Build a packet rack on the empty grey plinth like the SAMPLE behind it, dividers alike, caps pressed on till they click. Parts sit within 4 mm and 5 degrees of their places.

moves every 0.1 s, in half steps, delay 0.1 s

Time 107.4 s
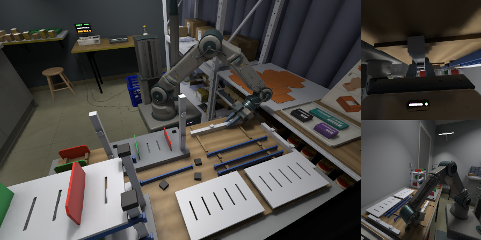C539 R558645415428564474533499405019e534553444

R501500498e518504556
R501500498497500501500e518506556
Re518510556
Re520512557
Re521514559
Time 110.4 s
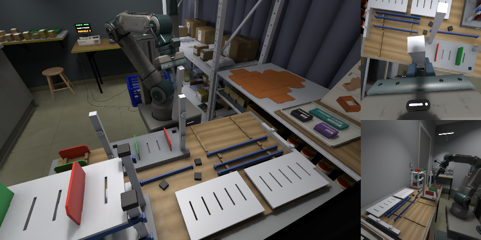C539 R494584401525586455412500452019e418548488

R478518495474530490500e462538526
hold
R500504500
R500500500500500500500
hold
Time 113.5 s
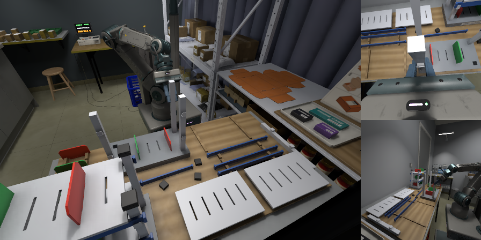C539 R491599400521576438405500469019e412555493

hold
R500500500
hold
hold
hold
R500500500500500500510
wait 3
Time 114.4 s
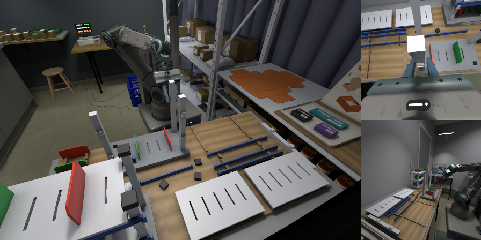C539 R491599400521576438405501469029e412555493

hold
hold
hold
hold
R498484506
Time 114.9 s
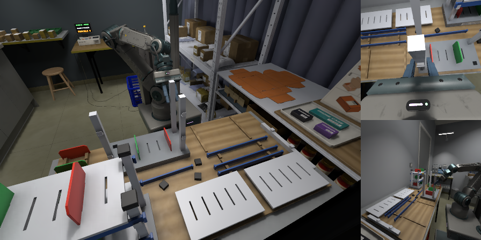C539 R491599400521576438405500469029e412555493

R496466513
R493436523
R495414530502500501500e489510501
R507400532508502502500e507488490
R523400526513504504500e533462477
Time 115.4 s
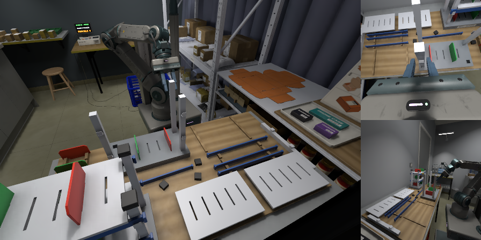C539 R489585405521576439405501469029e410557494

R548422513518508508500e564434464
R570452499526510510488
R594492482532512512500
R608518470536516512500
R615540463535522509500
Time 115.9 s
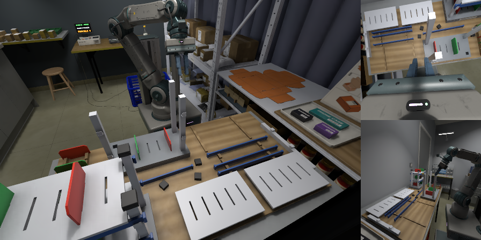C539 R505572406510589455403499476017e427541484

R614550459531532508500
R608562457522544503500
R603572455515556500500
R587578457503564499500
R575582457496572501500
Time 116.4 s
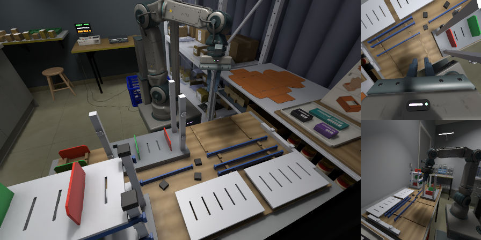C539 R534588394492597475402497518017e471528464

R568588459496574499500
R568596459499574496500
R570602459505572491500
R571606462511568485500
R572610464516562478500e594538444
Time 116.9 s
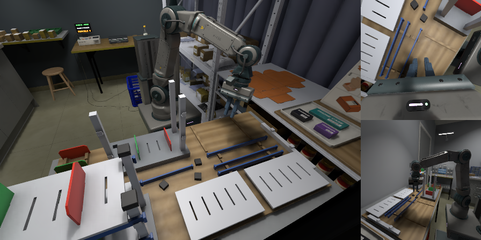C539 R552613384484598486431499572017e499533449

R568608465515558473500e578540447
R553598473510552474500
R538584481507542477500
R520560492505528485500
R509540497502514492500
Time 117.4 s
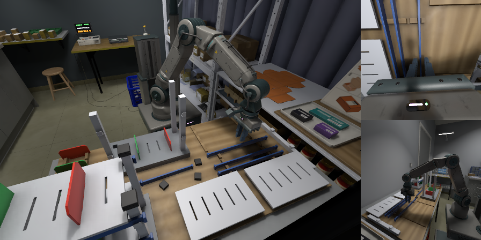C539 R565636378499600499465500594017e513541439

hold
R500506500
hold
hold
hold
R497520501498500499500
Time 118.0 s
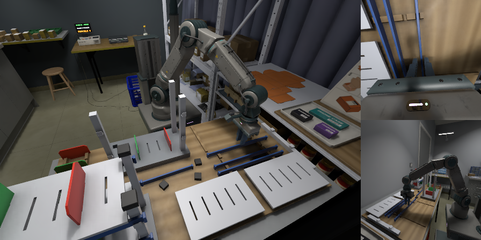C539 R565638378500600500467500594017e514541438

R495540503
R497548501
R498540499
R500524500
hold
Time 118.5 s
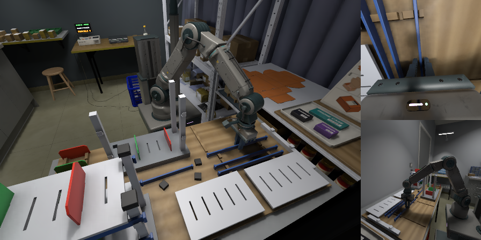C539 R565647378500600499467501594017e516543436

hold
R500498500500500500482
hold
hold
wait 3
R500480500
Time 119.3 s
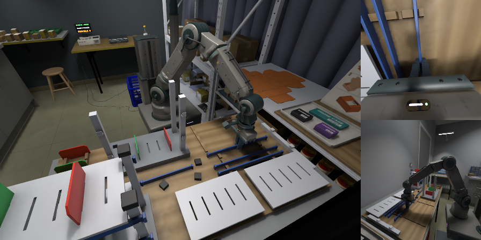C539 R565647378500600499467501594005e516543436

R500462500500498500500
R499448497500488500500
R496444494500474500500
R489432482497454503500
R483420467494440504500
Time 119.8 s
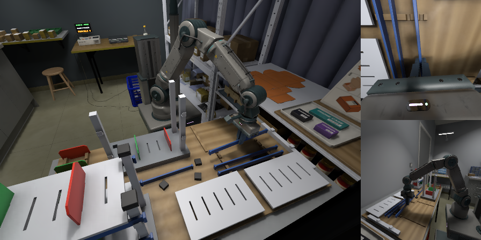C539 R564635377500600498451501587005e512540438

R471410447489430507500
R462410429487428508500
R448416418487426508500
R443428415489424507500
R435438414491424508500
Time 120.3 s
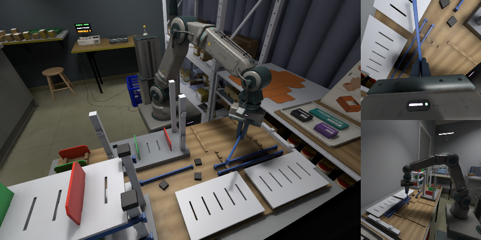C539 R553614360498599487409503541005e504538436

R431444415493424508500
R428452416495424509500
R426458417497424510500
R423462425495422509500
R420468435495422509500
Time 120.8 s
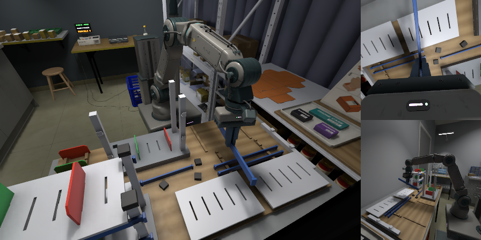C539 R535602340500598482403496476005e496539428

R415474452498422506500
R412482468501424504500
R406490487501424504500
R403496502503424505500
R397504520504424506500
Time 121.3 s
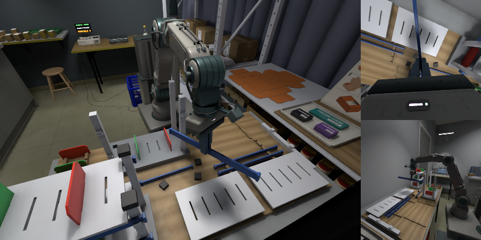C539 R515598333506598483434492426005e487538425

R393510531508424507500
R389516546508424507500
R387520556510424509500
R386528562509424511500
R389532563507426511500
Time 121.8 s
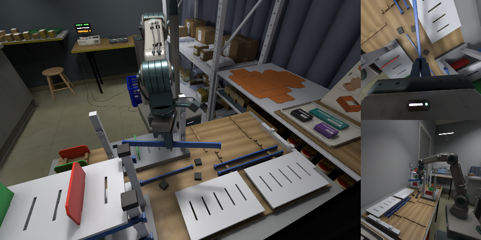C539 R485603344506600496500496400005e475534433

R406540558505440510500
R427542550504458508500
R459538535501478504500
R481530521
R497516510500498500500
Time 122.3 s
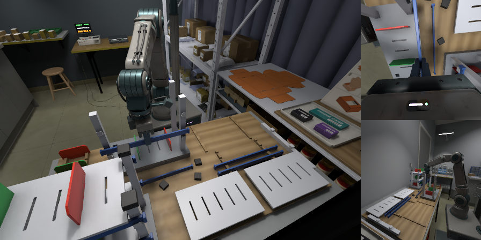C539 R469612355501600500532499405005e471532439

hold
R500500500
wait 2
R499500502499500502500
R499502504
R499502508499498504500
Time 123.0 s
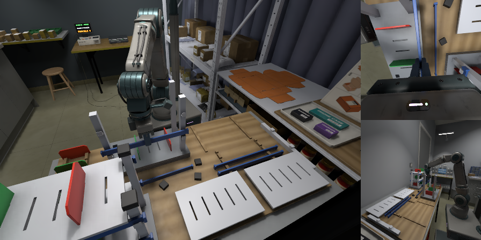C539 R469614355501600500533500405005e471531439

R499504508
R499504508
R498506506
R499508504
R499508504
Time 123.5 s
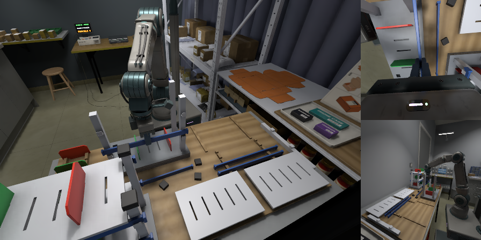C539 R469615357499600499533500406005e472531441

R499508502
R500506500
R501506498499500502500
R501508498
R500510500
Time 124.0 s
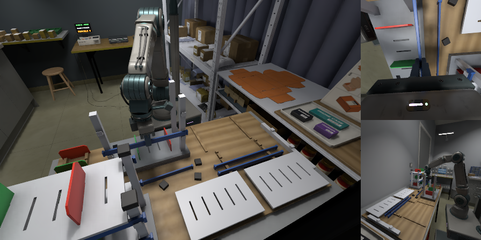C539 R469617357499600499533500406005e472531441

R500510500
R500510500
R500510500
R500510500
hold
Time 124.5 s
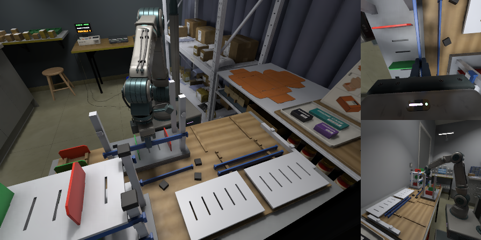C539 R469620357499600499533500406005e472531439

hold
hold
R500500500500500500500
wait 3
R500500500500500500513
hold
hold
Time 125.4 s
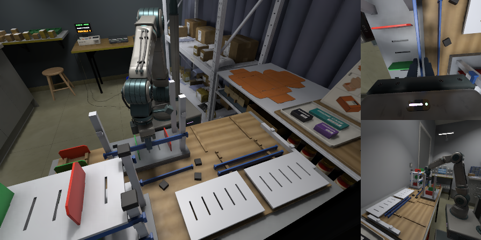C539 R469620357499600499533500406018e472531439

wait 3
R500482500
R500460500499498502500
R509432499494488504500
R525414495492478506510
R554402490487470506500
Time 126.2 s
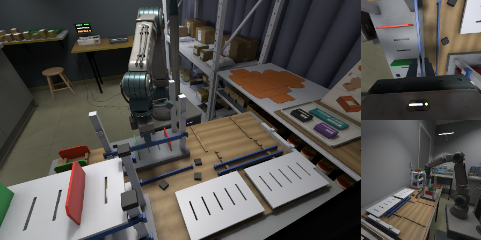C539 R470611357498600497538498408023e472530444

R580404486486466506500
R603414487484464505500
R614428490486464506500
R624450500486462506500
R632472509486460506500
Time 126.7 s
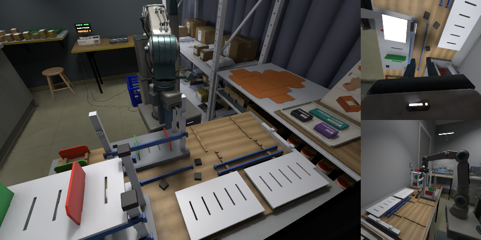C539 R489590355495599485561491421028e475529449

R634494520486460506500
R634510526484460505500
R631524531483460507500
R629530535483460507500
R627538536484460505500
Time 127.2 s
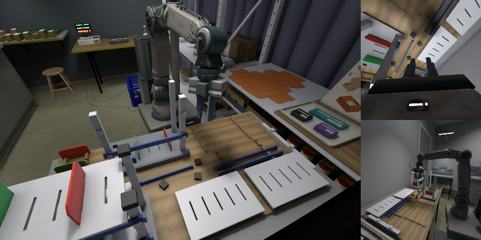C539 R522589359497595470585487449028e479529451

R626542538484462503500
R624544538485464501500
R626546538484466499500
R626548538484468497500
R626550538485470495500
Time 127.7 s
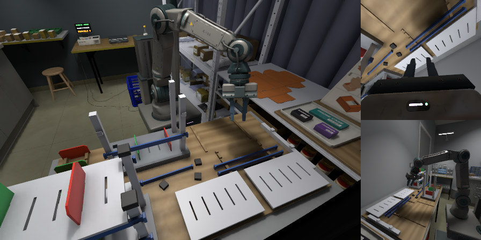C539 R554599368505590457597485480028e485530448

R624552538483472493500
R623554537484474491500
R623556537485478489500
R621562535487480488500
R617568535486478485500
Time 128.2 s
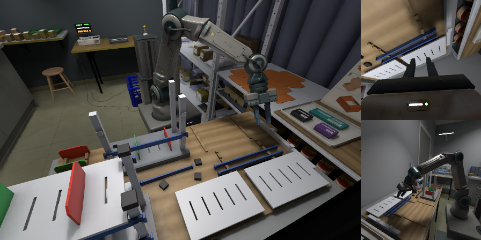C539 R586612378521583448598479506028e498534441

R607570532486476485500
R588570526487476488500
R568566518488480490500e552530487
R539552510492486493500
R519536506496492494500
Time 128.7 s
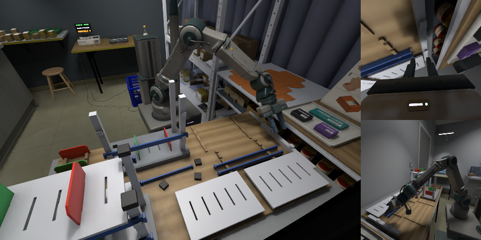C539 R611629385540574446592471527028e515542437

R506516502499496497500
R500506500
hold
hold
hold
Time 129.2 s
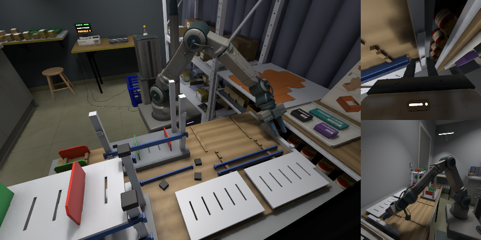C539 R614634386544572446590469531028e518544436

R500486500499500502500
R502476501498500508500
R506482502493500515500
R511502504493500521500
R511518504495500517500
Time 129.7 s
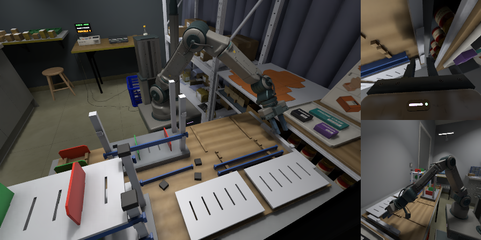C539 R614631386539573444592476532028e519545436

R506520502497500510500
R500514500
hold
hold
hold
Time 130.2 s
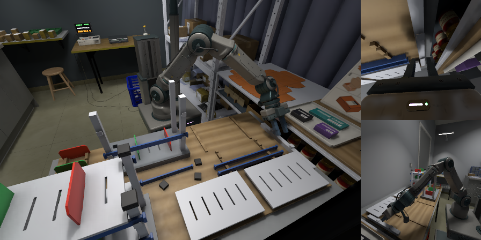C539 R616635387534574442593483532028e522547435

hold
R503512503
R505526504
R509542505
R508544502
R508538502
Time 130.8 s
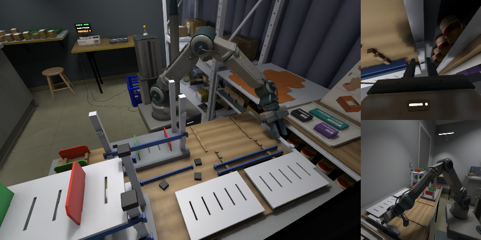C539 R617642387534574442593483532028e526550434

R506526502
R502514501
hold
hold
R500498500500500500472
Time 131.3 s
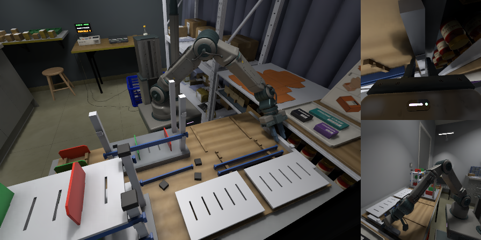C539 R618645388534574442593482532028e528552434

hold
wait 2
R500500500
hold
hold
R496480499
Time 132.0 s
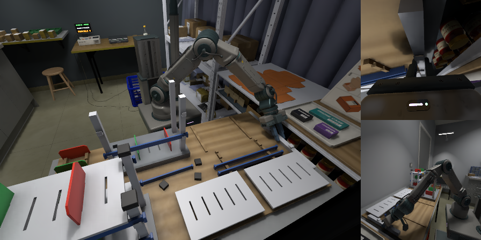C539 R618645388534574442593483532019e528552434

R490458497502502501500
R472430495506514502500
R449416496513530504500
R421406498523546505500
R401404502532558506500
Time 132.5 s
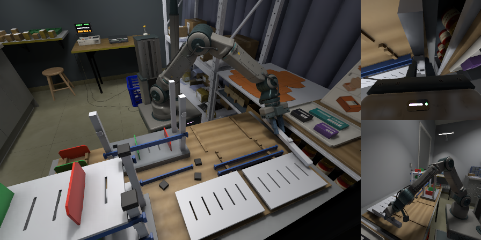C539 R608629387522580445598483513019e518545436

R387410504536564505500
R382416508537566503500
R379422510537568497500
R379426510536568493500
R378430507535568488500
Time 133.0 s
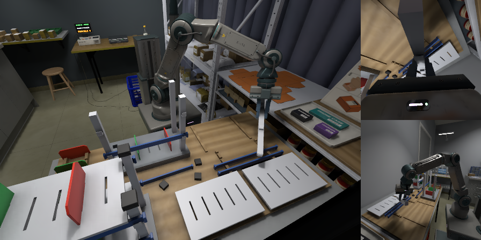C539 R579609389498595468588487454019e501536440

R376434507534566486500
R375438504531566483500
R374444502527564481500
R372450499524560478500
R371456496520558477500
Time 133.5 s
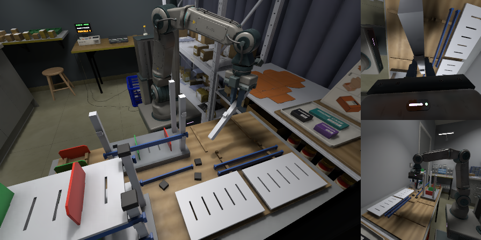C539 R548594391504600494549493413019e483529454

R370460494516558476500
R371466490512556476500
R370470488510552476500
R368474485508550475500
R368478485504550474500
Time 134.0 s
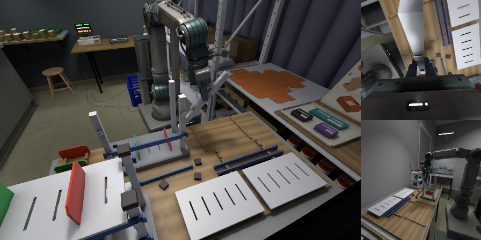C539 R519587389524597499508497400019e473528469

R368480485502550475500
R368482485499548477500
R366486485497548478500
R364492484492548479500
R364496484490548480500
